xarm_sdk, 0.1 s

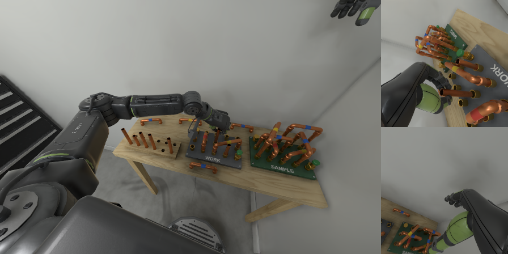R 551 -182 522, 0 0 -100, 100 -4 0, 96, tips 15 -12 123, 21 106 124, 4 106 125, -13 107 122, -28 104 102. L 505 25 114, 39 -2 -92, -8 100 -5, 8, tips 15 -33 124, 24 -57 126, 6 -55 125, -10 -43 56, -22 -42 51. Base. Camera 99 25 559, 64 22 -74, 32 -95 0
right.set_servo_cartesian([551.5, -181.7, 521.9, -179.7, 0.1, 87.9])
right.set_gripper_position(850)
right.move_thumb(15.0, -12.0, 123.1)
right.move_index(21.1, 105.6, 124.2)
right.move_middle(4.0, 106.3, 125.3)
right.move_ring(-12.5, 106.7, 121.6)
right.move_little(-28.1, 104.4, 102.2)
left.set_servo_cartesian([505.3, 24.6, 114.3, -176.9, 22.8, -174.2])
left.set_gripper_position(67)
left.move_thumb(14.5, -33.3, 123.8)
left.move_index(23.7, -57.3, 125.8)
left.move_middle(6.3, -54.5, 124.8)
left.move_ring(-10.1, -43.0, 56.0)
left.move_little(-21.9, -41.8, 51.0)
base.move(0.0, 0.0, 0.0)

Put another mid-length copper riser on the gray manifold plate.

right.set_servo_cartesian([551.4, -181.7, 521.9, -179.7, 0.2, 87.9])
left.set_servo_cartesian([503.9, 25.7, 110.2, -176.3, 22.4, -174.0])
left.set_gripper_position(0)
left.move_thumb(15.8, -43.6, 120.8)
left.move_index(21.8, -48.3, 122.6)
left.move_middle(5.9, -50.5, 122.8)
left.move_ring(-10.2, -43.3, 55.8)
left.move_little(-21.2, -40.9, 51.7)
base.move(0.1, 0.0, 0.0)
